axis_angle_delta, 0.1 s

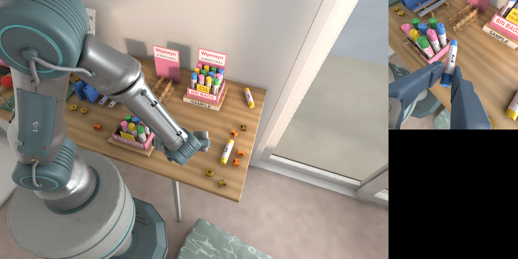R 295 -228 125, 49 42 -76, 48 -86 -17, 22. Base. Camera -125 -458 827, 57 18 -80, 33 -94 2

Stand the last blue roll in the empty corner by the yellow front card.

position: 0.4 3.6 4.1; rotation: 0.03 0.79 0.62 9.7; gripper: 2.0
base: 0.0 0.0 0.0
